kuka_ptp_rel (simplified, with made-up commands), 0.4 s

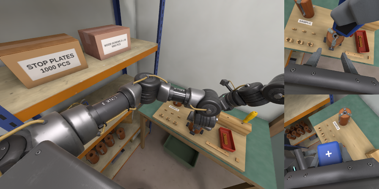R joints 100 33 -107 93 -43 6 95, 639 -132 298, 31 48 -82, 85 -52 1, 42. L joints 83 -11 -94 77 -75 -37 160, 571 -115 207, 53 -13 -84, -23 -97 0, 59. Torso joints 926. Base. Camera 123 34 740, 68 31 -67, 41 -91 0

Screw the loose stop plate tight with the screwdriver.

R: PTP_REL {A1 0.69, A2 0.48, A3 0.32, A4 0.34, A5 -0.56, A6 0.84, A7 -0.02}
R: GRIP(31.8)
L: PTP_REL {A1 0.02, A2 -0.03, A3 0.02, A4 0.11, A5 -0.13, A6 -0.05, A7 0.17}
